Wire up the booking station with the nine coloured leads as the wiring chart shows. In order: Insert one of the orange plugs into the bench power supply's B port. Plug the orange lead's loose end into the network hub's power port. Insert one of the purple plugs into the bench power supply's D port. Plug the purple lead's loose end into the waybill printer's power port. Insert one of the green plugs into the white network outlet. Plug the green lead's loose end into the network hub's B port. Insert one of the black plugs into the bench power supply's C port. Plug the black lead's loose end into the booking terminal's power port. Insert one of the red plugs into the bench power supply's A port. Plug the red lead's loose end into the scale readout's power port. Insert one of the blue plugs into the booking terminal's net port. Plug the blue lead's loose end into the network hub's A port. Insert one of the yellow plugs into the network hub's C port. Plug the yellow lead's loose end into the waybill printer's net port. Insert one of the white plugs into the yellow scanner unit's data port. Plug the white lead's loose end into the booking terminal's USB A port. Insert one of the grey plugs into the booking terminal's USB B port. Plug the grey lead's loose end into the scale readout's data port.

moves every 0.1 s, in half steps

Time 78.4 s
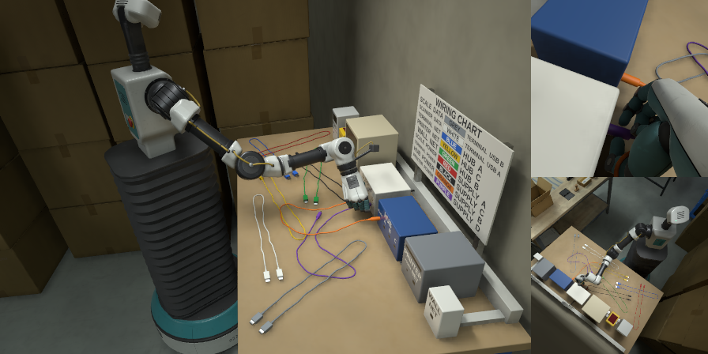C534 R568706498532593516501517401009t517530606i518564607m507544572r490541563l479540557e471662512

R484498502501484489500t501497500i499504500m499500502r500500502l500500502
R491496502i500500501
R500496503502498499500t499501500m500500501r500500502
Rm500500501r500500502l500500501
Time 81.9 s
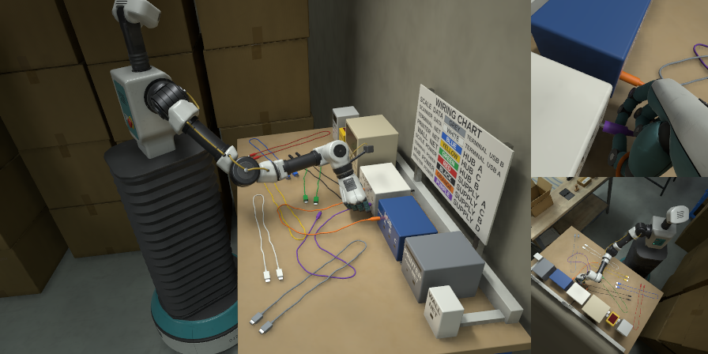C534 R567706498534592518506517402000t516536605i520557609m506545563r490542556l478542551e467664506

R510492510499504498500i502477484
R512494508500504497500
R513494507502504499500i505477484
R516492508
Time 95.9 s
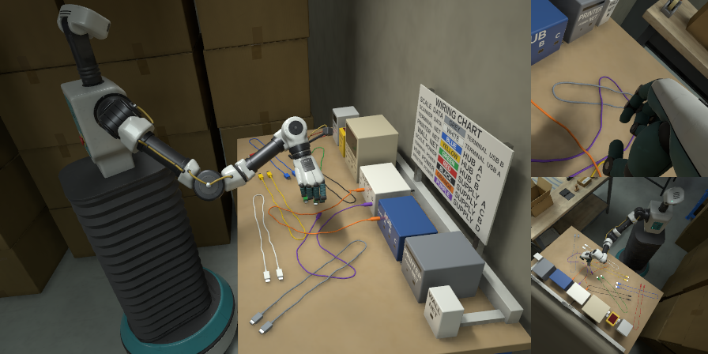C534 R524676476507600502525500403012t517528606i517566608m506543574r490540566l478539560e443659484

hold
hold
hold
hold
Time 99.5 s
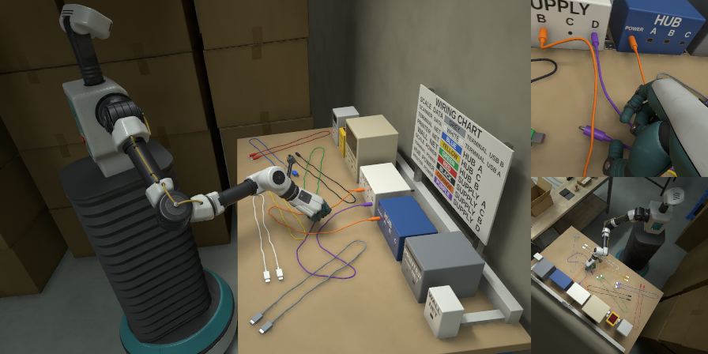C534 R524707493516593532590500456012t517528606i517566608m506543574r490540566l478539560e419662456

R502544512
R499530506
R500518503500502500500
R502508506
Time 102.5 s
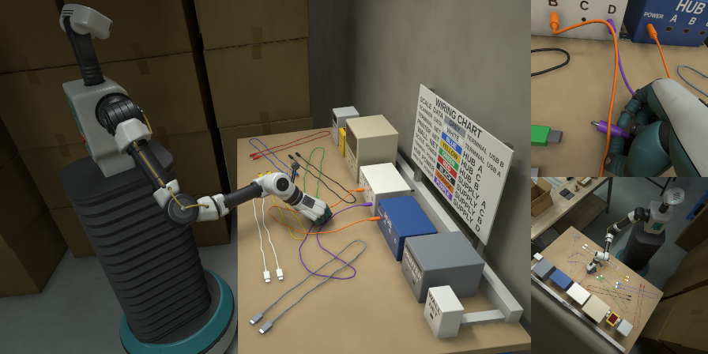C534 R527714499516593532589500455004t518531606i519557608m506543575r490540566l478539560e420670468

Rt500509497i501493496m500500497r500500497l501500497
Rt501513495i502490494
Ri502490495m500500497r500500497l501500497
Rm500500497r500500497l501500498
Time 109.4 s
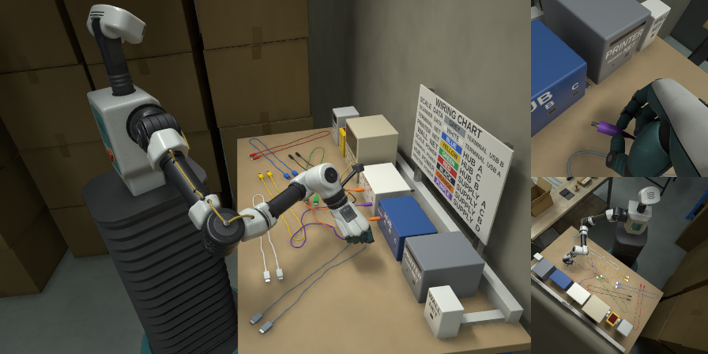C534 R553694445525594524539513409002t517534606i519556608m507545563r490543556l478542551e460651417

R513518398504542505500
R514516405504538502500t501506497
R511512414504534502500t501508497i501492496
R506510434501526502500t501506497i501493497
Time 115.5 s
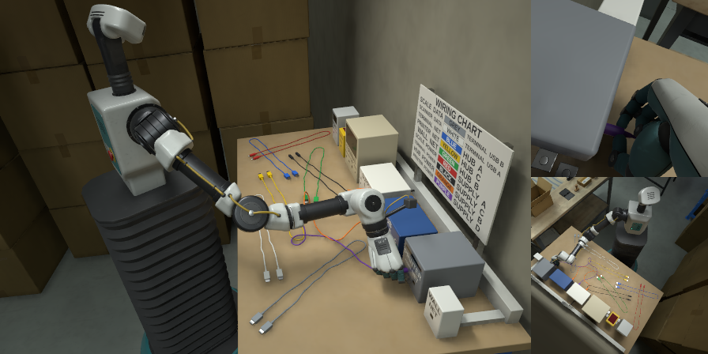C534 R572706422532593515498517401000t515535606i519556608m507545563r490543556l478542551e475658442

hold
Rt504519489i504482488r500500499
Rt503516491i503485491m500500499
R496494501t502511494i502489494r500501499l500501499
hold
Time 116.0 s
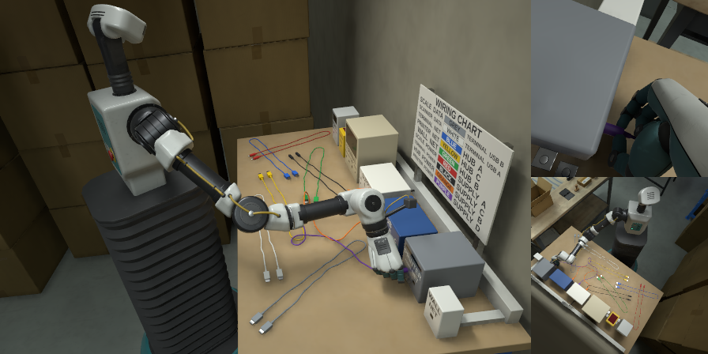C534 R572705422532593516498518402001t516535606i519556608m507545562r490543555l478542551e475658441

Rt501506497i501494497r499500500l501500500
Rt500501500i500499500m500500501r500499500l500499501
Rt500498500i500502500
Rt500496501i500504500
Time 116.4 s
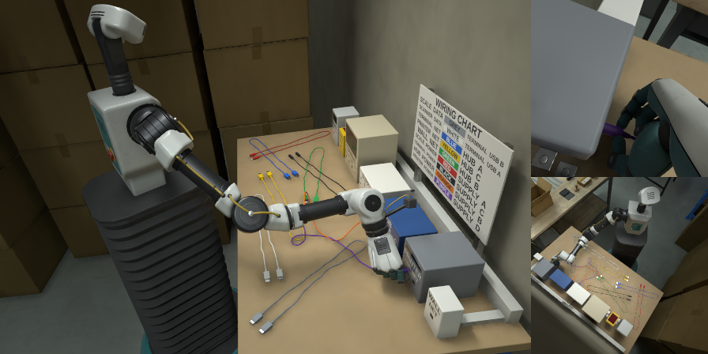C534 R572705422532593516498517402003t516533607i518558609m507545563r490543555l477542551e475658441

Rt500493499i499509499m500499503r500499502l501500501
Rt501493500i499509499m500499506r500499503l502497503
Rt501498499i499505499r500498507l501499504
Rm500500506r500500505l500499503
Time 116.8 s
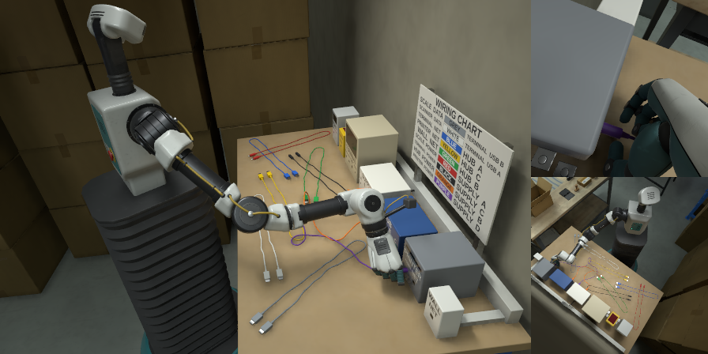C534 R572705422532593516498518402014t516526607i517566608m507544568r490541559l479540554e475658441

Rt501502500i500499500m500500505r500499503l500500505
Rm500499505r500500502
Rr500500502l501499504
Rr500500502l500500502
Rr500500502
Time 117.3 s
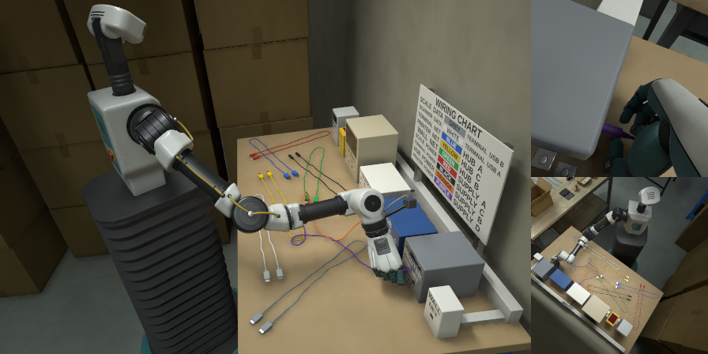C534 R572705422532593516498518402011t517528607i517565608m507543574r490541564l478539559e475658441

hold
Rr500500502
hold
R496494501
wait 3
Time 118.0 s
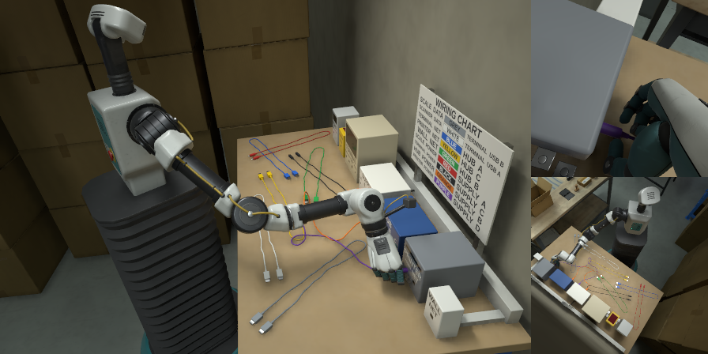C534 R572705422532593516498517402011t517528607i517565608m507543574r490541566l478539560e474658440

R490476500t500497500i500503500
R481456502
R466438515496498498500
R452438536493496498500
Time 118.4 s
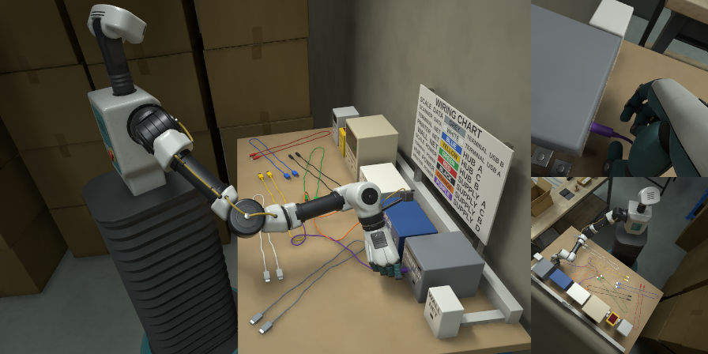C534 R569698423532593515498516401015t517526607i517568608m507543574r490541566l478539560e472657434

R448448569489494499500
R452464597485492497500
R459474606483490495500
R467480597486490496500
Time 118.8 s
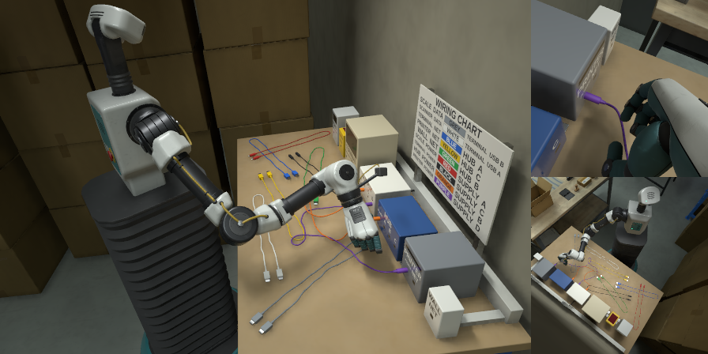C534 R559691439534594508504507400015t517526607i517568608m507543574r490541566l478539560e467663436

R474484577489492496500
R481488556490496497500
R488492530
R494494512
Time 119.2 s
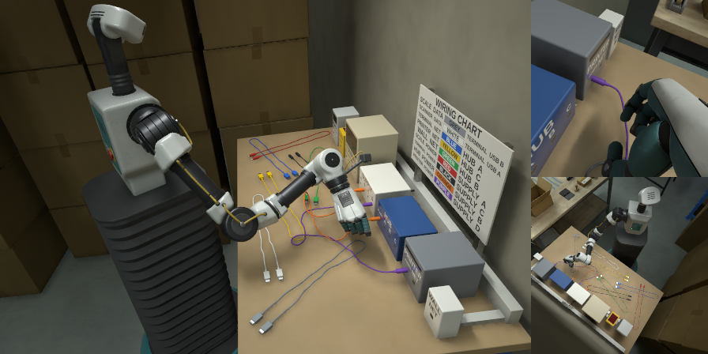C534 R556688451536593502507500400015t517526607i517568608m507543574r490541566l478539560e465670447

hold
hold
hold
hold
R500498503
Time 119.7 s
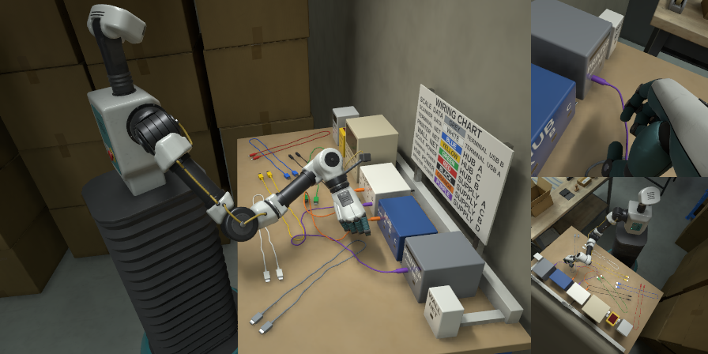C534 R556688451536593503508500400015t517526607i517568608m507543574r490541566l478539560e465670447

hold
hold
hold
B500503500
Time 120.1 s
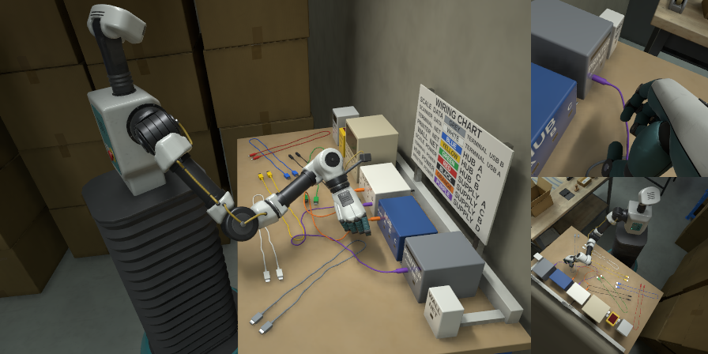C534 R556689451536593503508500400015t517526607i517568608m507543574r490541566l478539560e465670447

B498512500
B496524499
B494537499
B493547498
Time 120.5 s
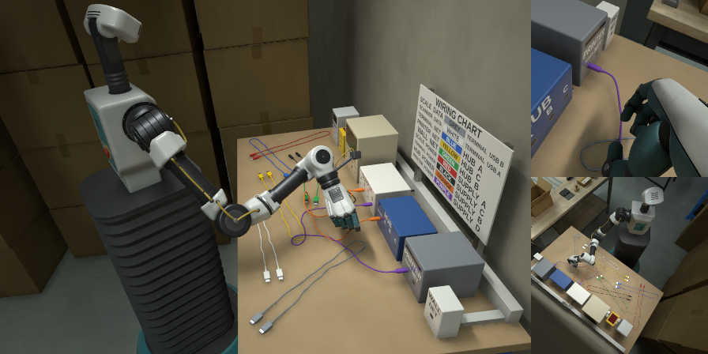C534 R548689459536593503507500400015t517526607i517568608m507543574r490541566l478539560e459671454

B492554498
B492559498
B491560498
B491557498
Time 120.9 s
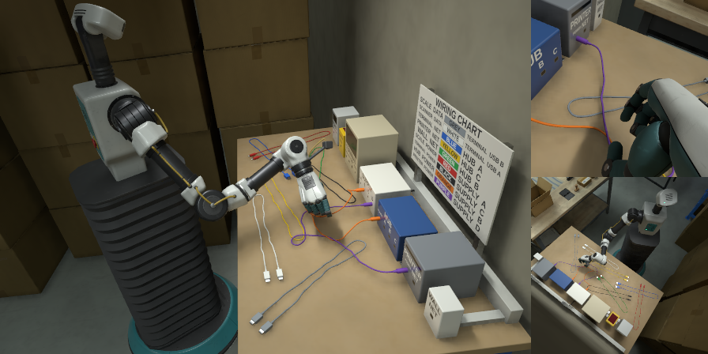C534 R530688477536593502507500400015t517526607i517568608m507543574r490541566l478539560e442670471

B492551499
B494543499
B495533499
B497519499
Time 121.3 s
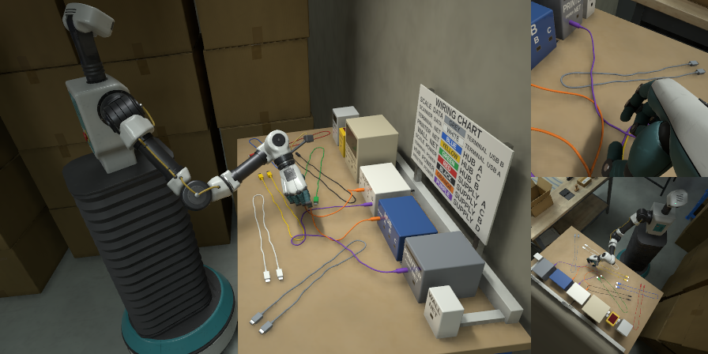C534 R518688489536593502506500400015t517526607i517568608m507543574r490541566l478539560e429670484

hold
hold
hold
hold
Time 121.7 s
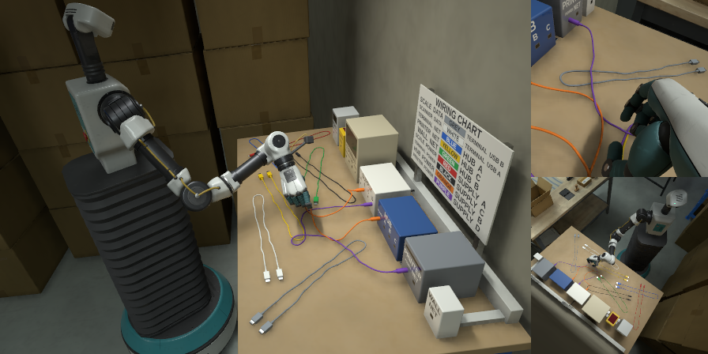C534 R519689488536593502506500400015t517526607i517568608m507543574r490541566l478539560e428670486

hold
hold
hold
hold
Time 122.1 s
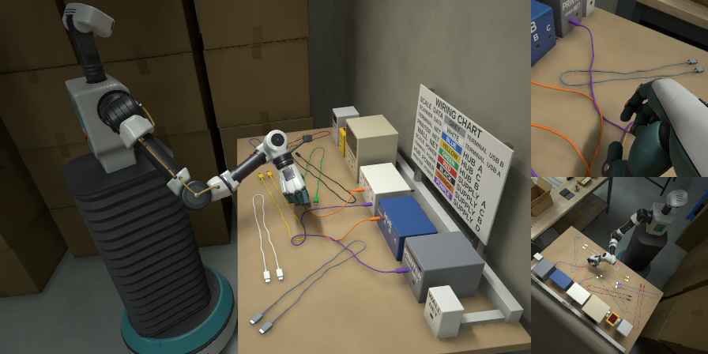C534 R518688489536593502506500400015t517526607i517568608m507543574r490541566l478539560e428670486

hold
hold
R511502504
R525510506
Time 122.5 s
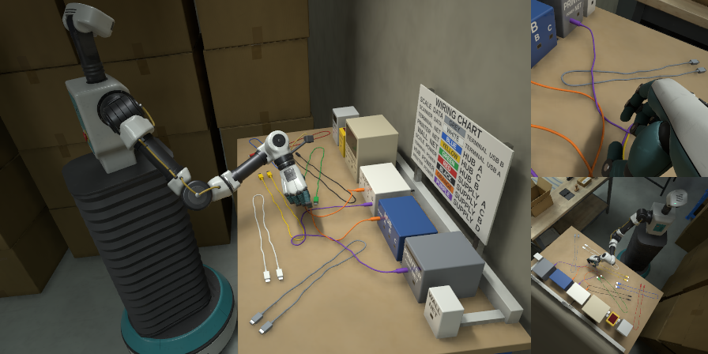C534 R520689489536593502506500400015t517526607i517568608m507543574r490541566l478539560e428670487

R543522509
R556528509
R560530511
R557526508
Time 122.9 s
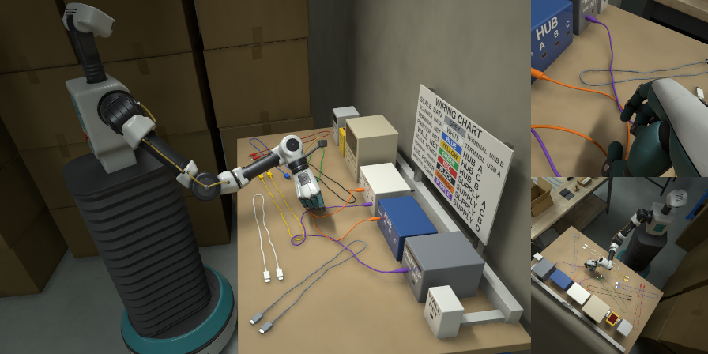C534 R531696491535594502506500400015t517526607i517568608m507543574r490541566l478539560e434669497

R545520508
R532514505
R515506503
hold
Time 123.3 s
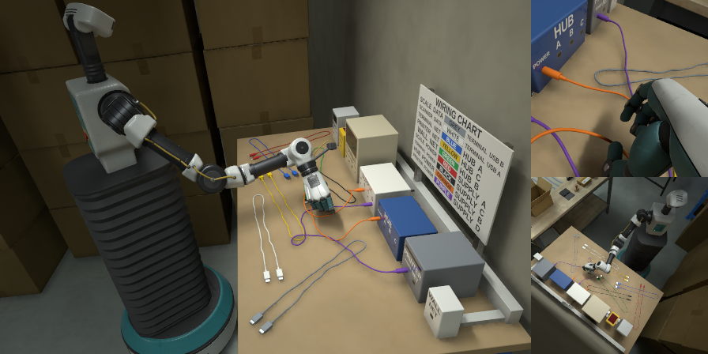C534 R537699491536593502506500400015t517526607i517568608m507543574r490541566l478539560e439666504

R498496501
hold
R497496500500498500500
hold
hold
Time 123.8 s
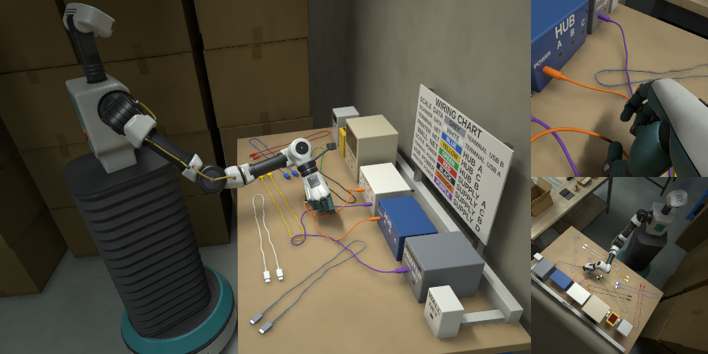C534 R538699491536593503507500400015t517526607i517568608m507543574r490541566l478539560e439666503

R503518500
R507540502
R507548502
R504542502
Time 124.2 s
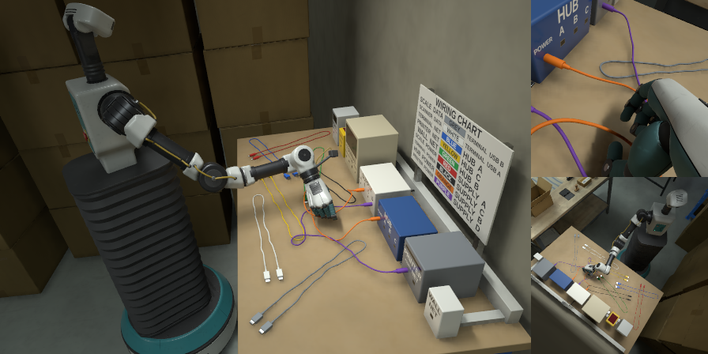C534 R539707491535594503507500400015t517526607i517568608m507543574r490541566l478539560e439666506

R500530500
R498520501
R497508500
hold
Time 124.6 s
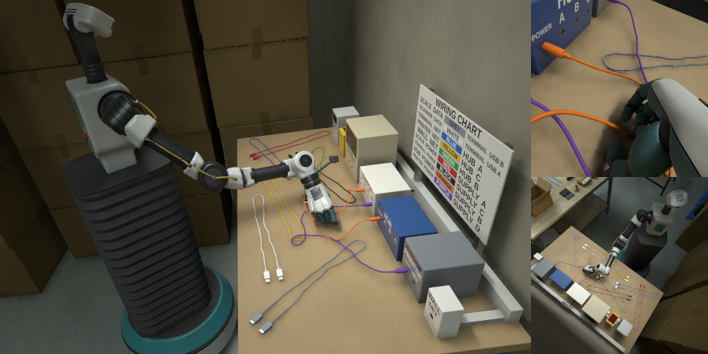C534 R539711491536593503507500400015t517526607i517568608m507543574r490541566l478539560e439666507

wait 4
R497494500
hold
hold
hold
Rt500505500i500495500
hold
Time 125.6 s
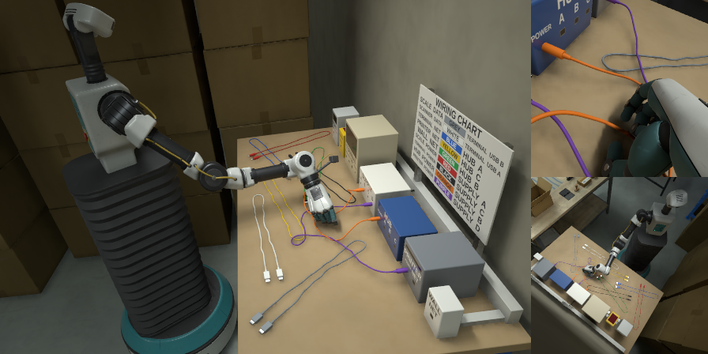C534 R539711491536593503507500400014t517526607i517567608m507543574r490541566l478539560e439666507

Ri500495500
Rt500502500i501495500
Ri501495500
Rt500502500i501495500
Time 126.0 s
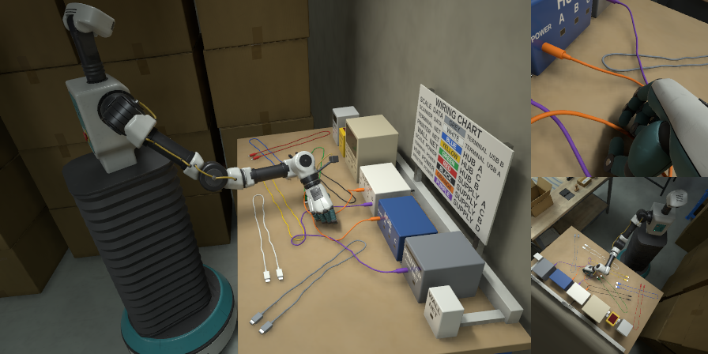C534 R539711491536593503507500400006t517531607i518561608m507543574r490541566l478539560e439666507

Rt500503500i500495500
Rt500504500i500495500
Rt500504500i500495500
Rt500503500i501495500
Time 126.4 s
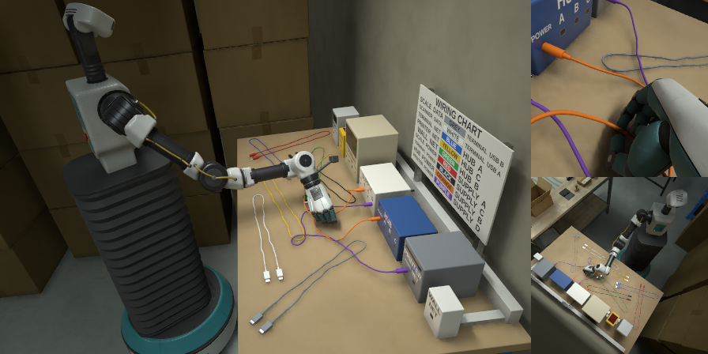C534 R539711491536593503507500400000t517534607i519556608m507543574r490541566l478539560e439666507

Rt500503499i501495499
Rt500503500i501495499
Rt500503500i500496499
Rt500504500i500497499
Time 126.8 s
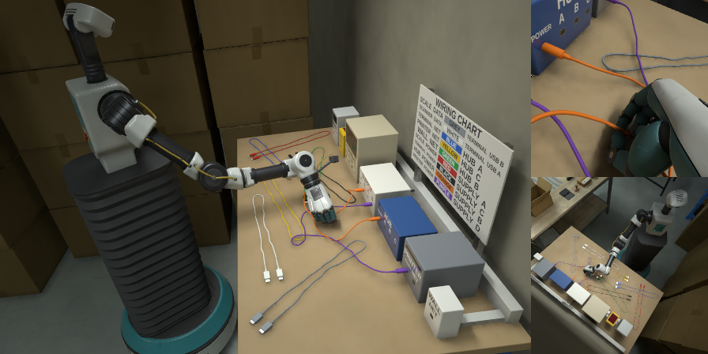C534 R539711491536593503507500400000t517538607i519550608m507543574r490541566l478539560e439666507

Rt500505500
Rt500506499
Rt500506499
Rt501506498
Rt501507498
Rt501504499i501499499
R496494501t501504497i501496497r500500499
R490484500t502507495i502492495m500500497r500500497l501500498
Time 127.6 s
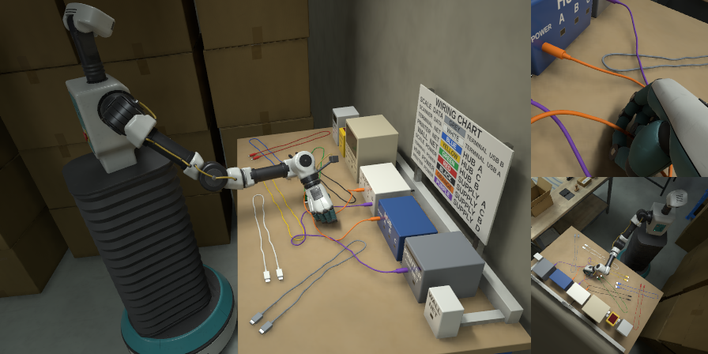C534 R539711491536593503507500400000t517541608i519552609m507543574r490541566l478539560e439666507

R480474498t502511493i502489493
R468468495t502511493m500500497r500500497l501500497
R453470492m500500497r500500497
R439474487i502490493m500500497r500500497l501500498
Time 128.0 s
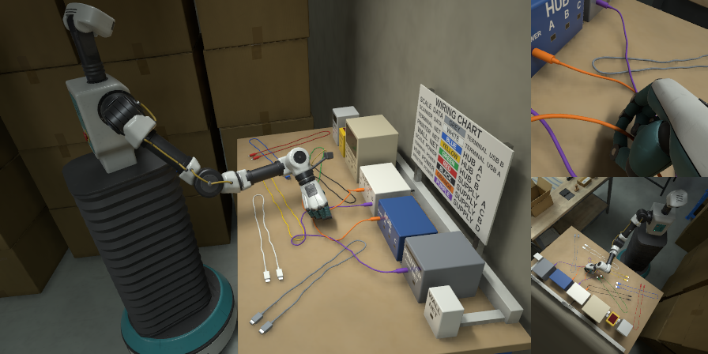C534 R534706490536593502507500400000t516542607i519551608m507543570r490541562l479539557e435669501

R429482485m500500497r500500497l500500498
R423488480m500500497r500500497l500500498
R423492474m500500497l500500498
R425496467m500500497r500501497l500501498
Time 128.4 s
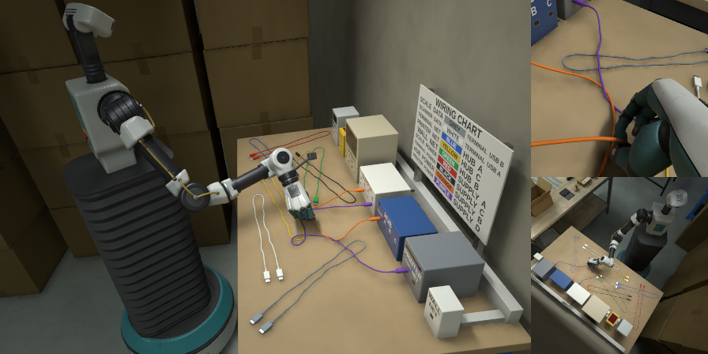C534 R519704486536593503507500400000t516542607i519551608m507543566r490540559l479540554e424674487

R427500463m500500497l500501498
R431502461m500501498l500501498
R432504459r499501499
R441510465m500501499r499501499l500501499
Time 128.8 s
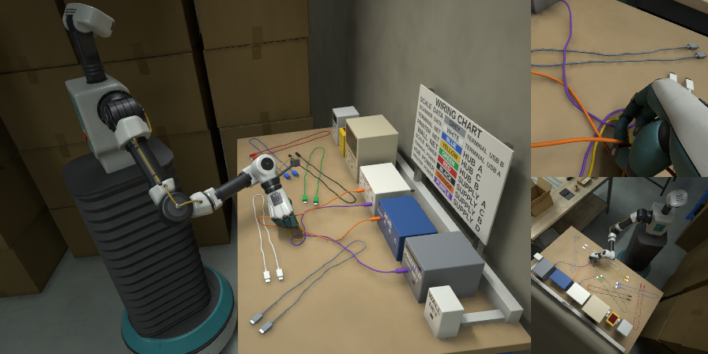C534 R505705478536593502507500400000t516542607i519551608m507544563r490541557l478541552e414669467

R455516475l500501499
R473524486r500501499
R489526496
R498518501
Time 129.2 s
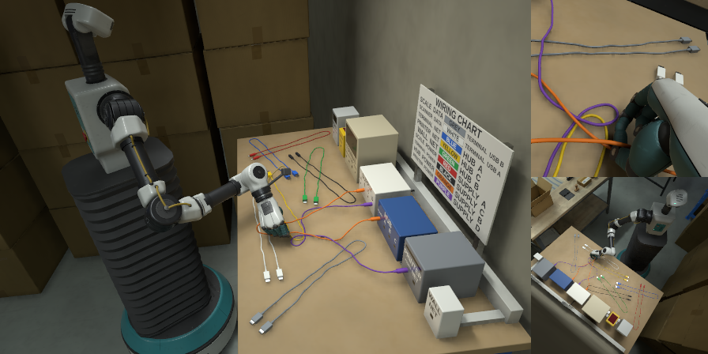C534 R499710475536593503507500400000t516542607i519551608m507545563r490543556l478542551e409666460

hold
hold
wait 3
R500498503
hold
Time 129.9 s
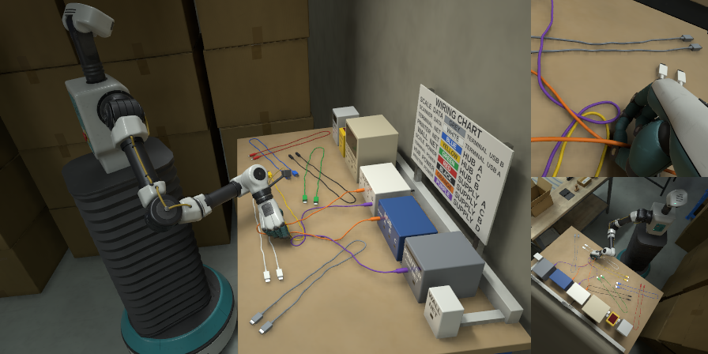C534 R499711475536593503507500400000t516542607i519551608m507545563r490543556l478542551e409666461

R500498503
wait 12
Rt502507495i501494495m500500501r500500501l500500501
Rt502497498i500505498m500499505r500500503l500499503
Rt500487499i498515499m499499510r500498508l500499505
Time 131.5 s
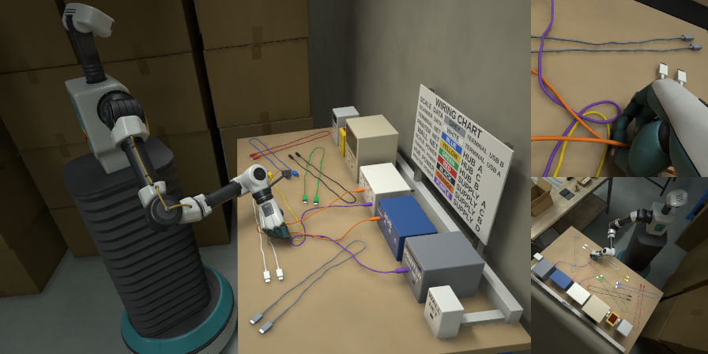C534 R499711475536593503507500400000t517541606i519552607m507544564r490542557l478541552e409667461

Rt500486501i498517501m499499506r500498506l501498507
Rt500487502r500499503
Rt500493501m500500502r500500502l501499503
Rt500497500i500501500m500500504r500500502
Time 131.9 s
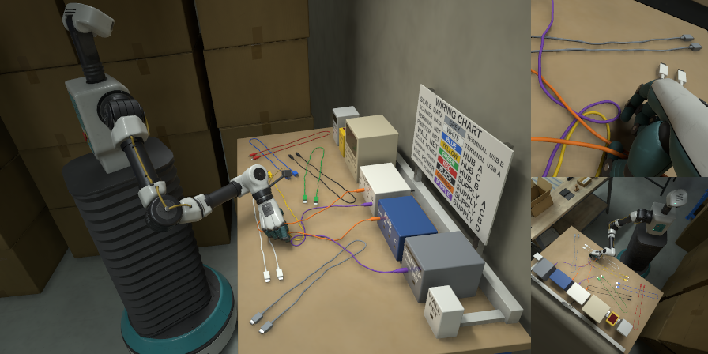C534 R499711475536593503507500400015t517526607i517569608m506543572r490541564l479539559e409667461

Rt500499499l500500501
Rr500500502
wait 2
R500482503t499494500i499506499
R500466503
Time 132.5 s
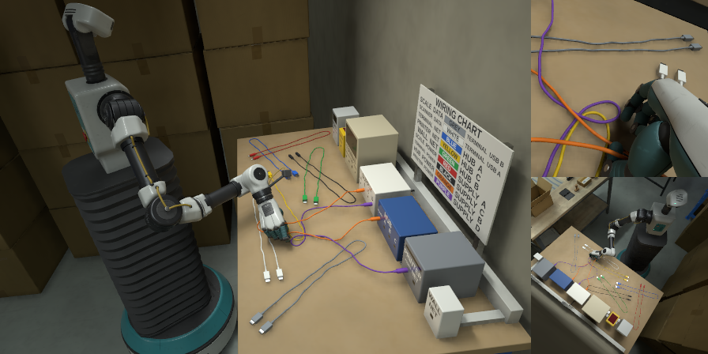C534 R499710475536593503507500400017t517524606i517570608m506543574r490541566l478539560e409666461

R498448501i499505500
R498440501
R500446503
R500458503
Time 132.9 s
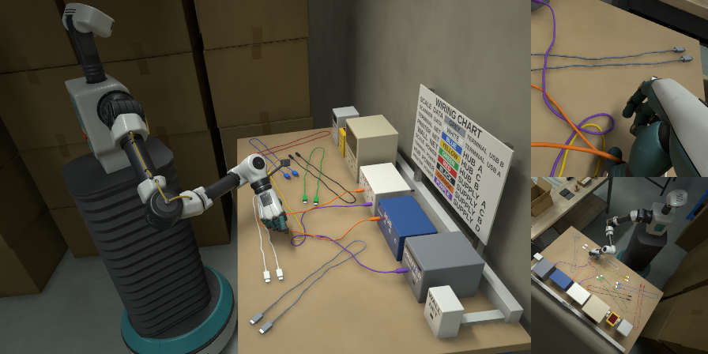C534 R499700475536593502507500400024t516519606i516575608m506543575r490541566l478539560e413657454

R500476503
hold
hold
hold
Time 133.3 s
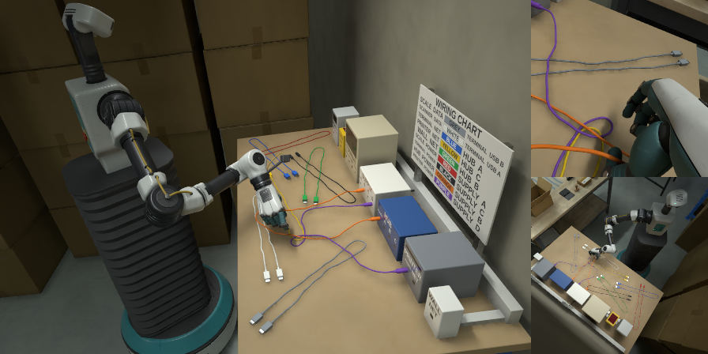C534 R499697475536593503507500400024t516519606i516575608m506543575r490541566l478539560e415653452

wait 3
Rt500499503i499502504
Rt502493512i498510513
Rt501482517i498522516
Rt498473513i500523511
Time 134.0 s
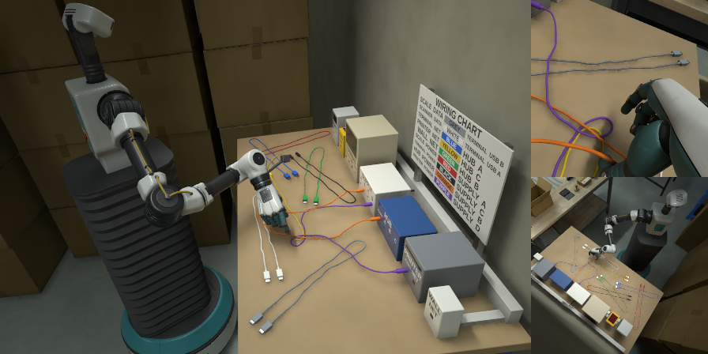C534 R499697475536593503507500400046t518507621i514593624m506543575r490541566l478539560e415653452

Rt499477506i501518503
Rt499486500i501509499
Rt499495499
hold
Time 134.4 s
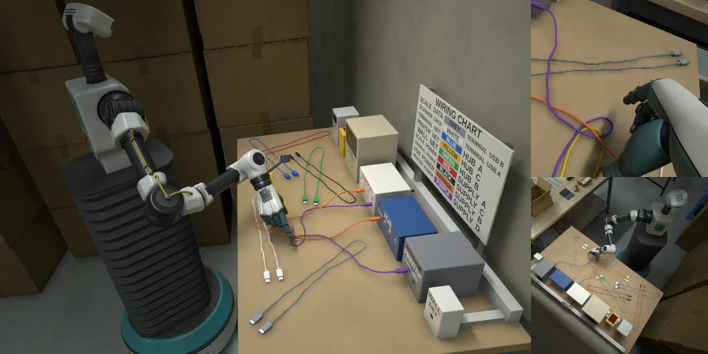C534 R499697475536593503507500400071t516488623i515606624m506543575r490541566l478539560e415653452

hold
hold
hold
hold
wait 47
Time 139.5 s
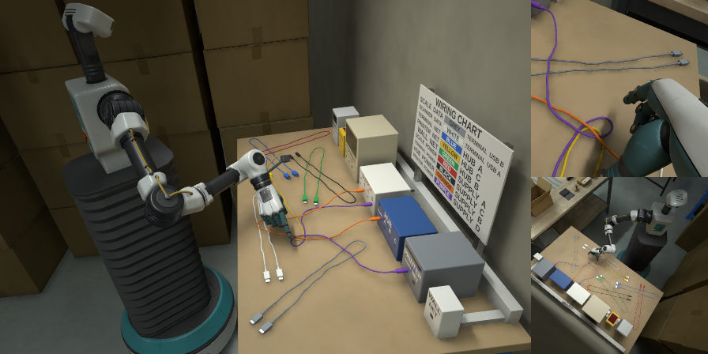C534 R499697475536593503507500400071t515488623i515606623m506543575r490541566l478539560e415653452

R503498510499494506500t500506501i500488502
R509496521497484512500t500511501i500482502
R515496534496474521500t500514501i500484501
R518496545494468525500t500513500i500488500
